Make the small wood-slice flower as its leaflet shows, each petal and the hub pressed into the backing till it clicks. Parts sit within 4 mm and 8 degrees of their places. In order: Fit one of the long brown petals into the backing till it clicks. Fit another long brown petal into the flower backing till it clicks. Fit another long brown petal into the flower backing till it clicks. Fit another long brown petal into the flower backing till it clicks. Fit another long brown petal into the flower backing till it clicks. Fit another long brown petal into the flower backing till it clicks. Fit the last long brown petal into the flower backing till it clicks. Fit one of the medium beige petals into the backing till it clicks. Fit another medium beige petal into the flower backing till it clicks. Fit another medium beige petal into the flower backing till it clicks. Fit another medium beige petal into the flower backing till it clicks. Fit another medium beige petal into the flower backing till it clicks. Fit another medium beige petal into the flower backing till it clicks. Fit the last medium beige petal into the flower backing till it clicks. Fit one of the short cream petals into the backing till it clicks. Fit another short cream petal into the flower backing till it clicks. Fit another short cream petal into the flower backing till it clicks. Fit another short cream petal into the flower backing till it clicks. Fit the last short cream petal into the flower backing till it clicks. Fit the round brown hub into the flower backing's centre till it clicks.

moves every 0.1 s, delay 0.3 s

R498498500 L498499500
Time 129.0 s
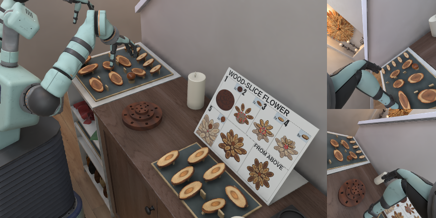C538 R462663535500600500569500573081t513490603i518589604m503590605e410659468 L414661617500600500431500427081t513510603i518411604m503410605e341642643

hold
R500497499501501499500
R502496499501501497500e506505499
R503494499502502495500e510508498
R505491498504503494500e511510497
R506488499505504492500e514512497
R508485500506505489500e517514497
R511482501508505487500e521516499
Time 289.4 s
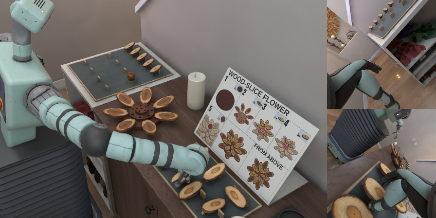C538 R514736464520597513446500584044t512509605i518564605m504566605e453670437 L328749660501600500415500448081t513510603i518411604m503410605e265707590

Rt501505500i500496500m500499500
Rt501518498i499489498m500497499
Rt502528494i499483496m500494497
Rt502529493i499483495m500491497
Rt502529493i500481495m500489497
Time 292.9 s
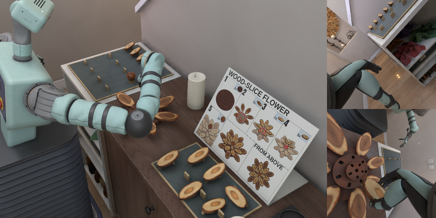C538 R484719568538589524419520555039t512511605i519562605m503562605e479688477 L327750660501600500415500448081t513510603i518411604m503410605e265707590

hold
hold
hold
hold
hold
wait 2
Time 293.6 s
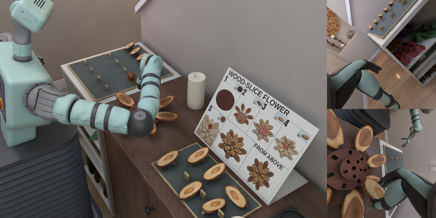C538 R483723570539589525419520554039t512511605i519562605m503562605e479690478 L327750660501600500415500448081t513510603i518411604m503410605e265707590

hold
R500499499
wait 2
R499504499500502502500
R499510499500503503500
R499509500
R499506500
R499503499
R498501499
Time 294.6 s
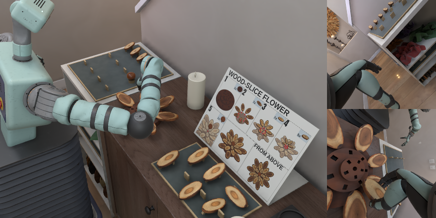C538 R483727570537590524420518557039t512511605i519562605m503562605e479693477 L327750660501600500415500448081t513510603i518411604m503410605e265707590

R497499499500501500500t504529493i498481494
R496499499500502500500
R496499499500503500500
R497499499501504501500
R500500499502502504500
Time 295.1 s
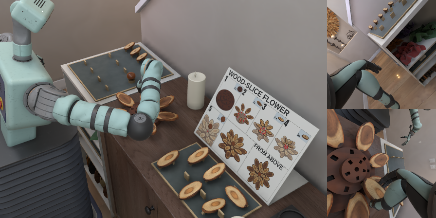C538 R482728570537590523420518557039t512511605i518562605m503562605e479693477 L327750660501600500415500448081t513510603i518411604m503410605e265707590

R503502498504499508500
R506503499504496511500
R507503499503495512500
R505504500501497510500
R503505500500499507500
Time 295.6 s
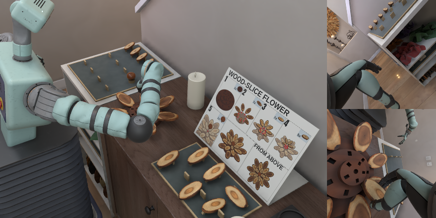C538 R483729569530592526420509559039t511510605i517561605m503562605e478696476 L327750660501600500415501448081t513510603i518411604m503410605e265707590

R501503499
R499501498500500501500
hold
hold
Rt502523496i500487497m501493498
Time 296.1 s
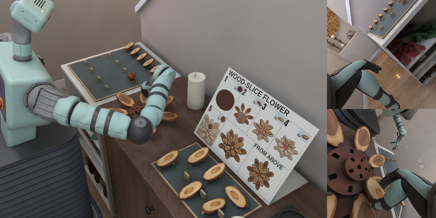C538 R485732570516595528417498556039t513510605i517561605m503561605e478698478 L327750660501600500415500448081t513510603i518411604m503410605e265707590

Rt500508499i500495499m500498499
Rt500499500i500501500m500501500
Rt500499500i500501500
Rt500499500i500502500m500502500
Rt500498500i500502500m500502500
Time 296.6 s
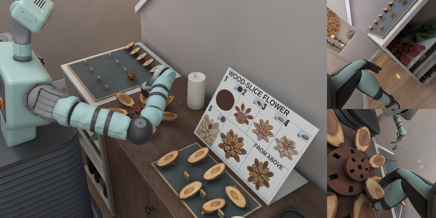C538 R485732569516595528417498556040t513509605i517562605m504562605e478698478 L327750660501600500415500448081t513510603i518411604m503410605e265707590

Rt500496500i500507500m500507500
Rt500495500i500509500m500509500
Rt500499500
hold
Rt500502500
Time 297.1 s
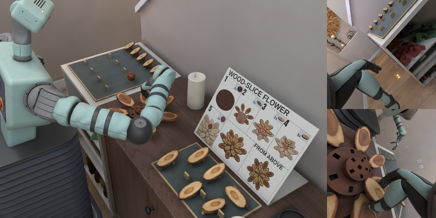C538 R485732570516595528417498556052t513504605i517569605m503569605e478698478 L327750660501600500415500448081t513510603i518411604m503410605e265707590

hold
R500497499
R500494499
R500491498499500499500
R500489492496501496500
R501488485492502493500
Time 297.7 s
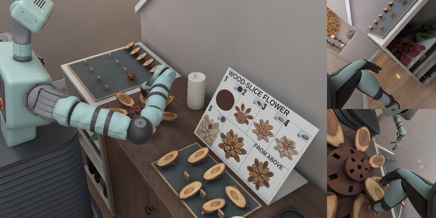C538 R485731569516595528417498556055t513505605i517573605m503573605e478698478 L327750660501600500415500448081t513510603i518411604m503410605e265707590

R502491479490502492500
R502495477490502492500
R501501482490503492500
R500506488491502492500
R500507494494501495500
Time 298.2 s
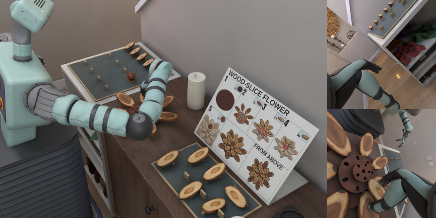C538 R486727561528595514420516558055t513505605i517573605m503573605e478690474 L327750660501600500415501448081t513510603i518411604m503410605e265707590

R500507498
R499507499
R500510499i501501500
R501510499i502502501
Ri502503501
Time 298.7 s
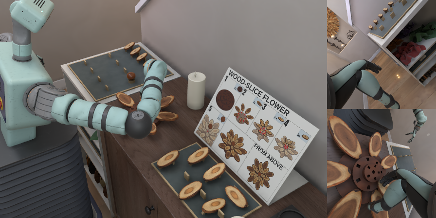C538 R486729557536593505423527558053t513505605i516571605m503571605e478688473 L327750660501600500415501448081t513510603i518411604m503410605e265707590

Ri502504501m500504501
Ri503506501
R502506498t500499500i503509501m500507501
R501495499499500499500t500493500i504516500m500514500
R500482498500500500500i505518499m500516500
R501476486501502501500i502512499m500510500
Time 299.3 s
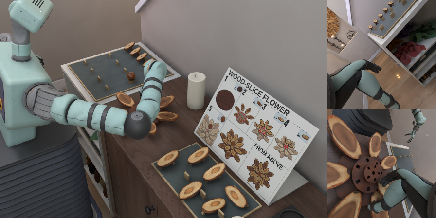C538 R486730558535594506423525558052t513505605i516569605m503571605e478688473 L327750660501600500415501448081t513510603i518411604m503410605e265707590

R503478470502504501500i499500500m501500500
R506487457502506502500i498494501m500496500
R508495450502507504500
R510498448502507504500i499497500m500498500
R510499448502507504500
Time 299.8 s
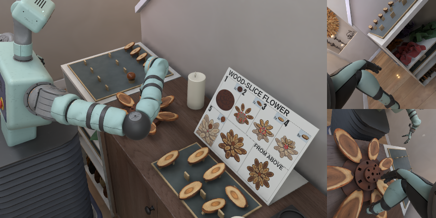C538 R487721549533594506425523562073t513499605i519585605m504584605e474682461 L327750660501600500415501448081t513510603i518411604m503410605e265707590

R509499448503507504500m500499500
R509499448503507503500
R509499448502507503500
R509499448502507503500
R509499449503507503500
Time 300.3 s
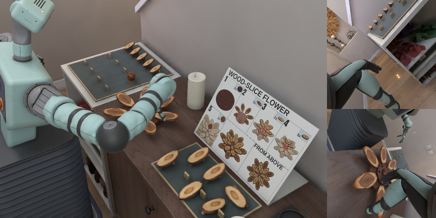C538 R493721520527596507433514573070t513498605i518580605m504581605e456668440 L328749660501600500415501448081t513510603i518411604m503410605e265707590

R509499450503507503500
R508500454502507503500
R506503461502505502500
R503508475501503501500
R501511489500502501500
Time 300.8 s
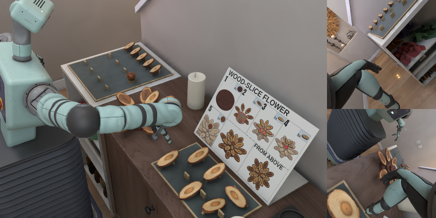C538 R498721491523597510443506582070t513498605i518580605m504581605e444650438 L327750660501600500415501448081t513510603i518411604m503410605e265707590

R500507496
hold
hold
hold
hold
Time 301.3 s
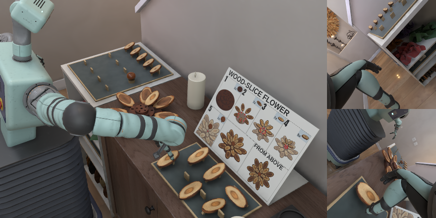C538 R500726482522597511447503585070t513498605i518580605m504581605e444651438 L328750660501600500415500448081t513510603i518411604m503410605e265707590

R499499500
hold
hold
hold
hold
hold
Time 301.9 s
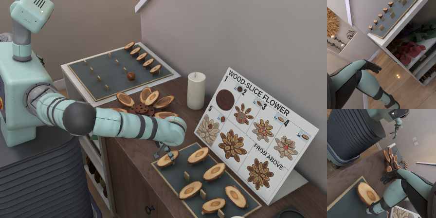C538 R500726482522597510447503585070t513498605i518580605m504581605e444651438 L328750660501600500415500448081t513510603i518411604m503410605e265707590

R498498501
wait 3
R501507500501500500500t500504500i500495500m500495500
R502515501502499501500
R503517502t500504500m500495500
R503516502501500501500t500504500i500495500m500495500
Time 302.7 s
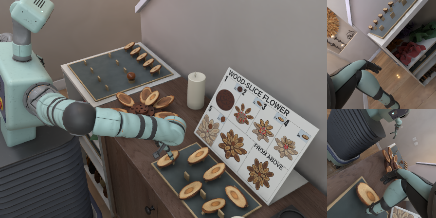C538 R500727482522597511447502585068t513499605i518579605m504580605e444652438 L327750660501600500415501448081t513510603i518411604m503410605e265707590

R502512501t500504500i500495500m500495500
R500508501t500504500i500495500m500495500
R499503501t500504500i500495500m500495500
Rt500504500i500495500m500495500
R499499500t500504500i500495500m500495500
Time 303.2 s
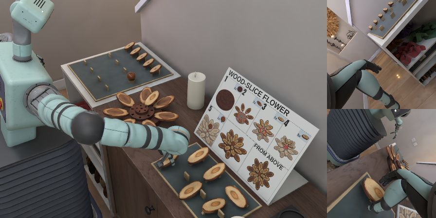C538 R502736483520597513446500584054t513505605i518571605m504572605e448659437 L328749660501600500415500448081t513510603i518411604m503410605e265707590

Rt500504500i500495500m500495500
Rt500504500i500495500m500495500
Rt500504500i500495500m500495500
Rt500505499i500497499m500499499
Rt501516497i499491498m500496498
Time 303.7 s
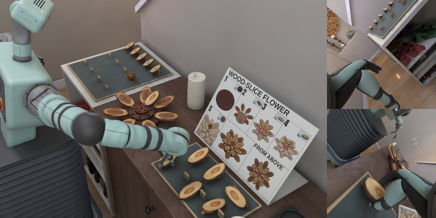C538 R502736484520597513446500584042t513510605i518564606m504564606e448659437 L328750660501600500415500448081t513510603i518411604m503410605e265707590

Rt502526494i499485496m500493497
R499498500t502528494i499483496m500491498
Rt502528494i500481496m500489498
hold
Rt501528493
Ri499482495
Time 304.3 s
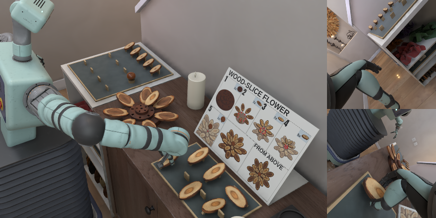C538 R502736484520597513446500584039t513512604i517563605m503564605e448659437 L328749660501600500415500448081t513510603i518411604m503410605e265707590

R499497500
R499490500
R499480500
R499469501
R498463505
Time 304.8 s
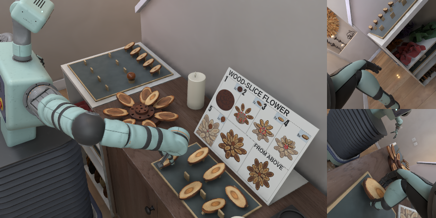C538 R502735484520597513446500584039t512512605i518563605m503563605e448658437 L328749660501600500415500448081t513510603i518411604m503410605e265707590

R496465518500503498500e490487500
R495472532499507497500
R494483543499508496500
R492493548499509495500
R492498550498509495500
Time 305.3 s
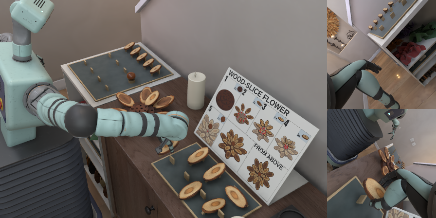C538 R501719489522597511449502586039t512512605i518563605m503563605e444651437 L327750660501600500415500448081t513510603i518411604m503410605e265707590

R492499551498509495500
R492499551499509495500
R492498551499509495500
R493498551499509494500
R493498552498510494500
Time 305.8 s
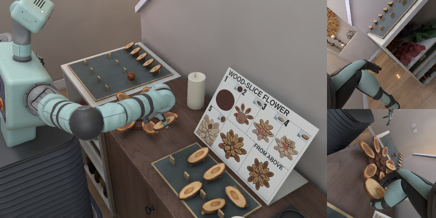C538 R497717516532595502465510593039t512512605i518562605m503563605e452662438 L327750660501600500415500448081t513510603i518411604m503410605e265707590

R492498553498510495500t503529493
R492500551498509495500
R493505545498508495500
R494510535498506496500e518510538
R496514520499503498500
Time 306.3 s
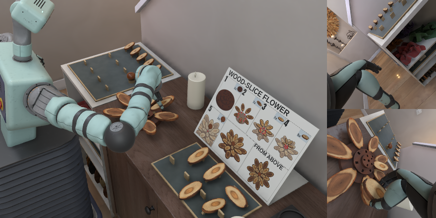C538 R494717544540591491484517597039t512512605i518562605m503563605e472682458 L328750660500600500415500448081t513510603i518411604m503410605e265707590

R498515506
R499509500
R499502499
hold
hold
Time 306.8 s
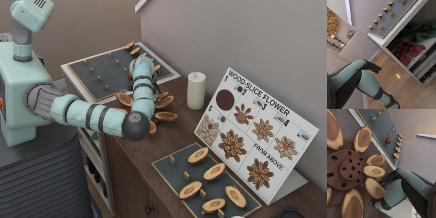C538 R493723557543589486492520598039t512512605i518562605m503563605e477687468 L327750660501600500415500448081t513510603i518411604m503410605e265707590

hold
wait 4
R500499498
hold
hold
hold
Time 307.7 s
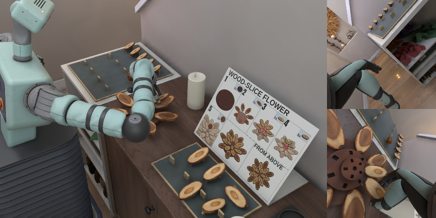C538 R493723557543589486492520598039t512512605i518562605m503563605e476687468 L327750660501600500415500448081t513510603i518411604m503410605e265707590

R499505500501501500500
R499510501
R500509501
R500506500
R499503499
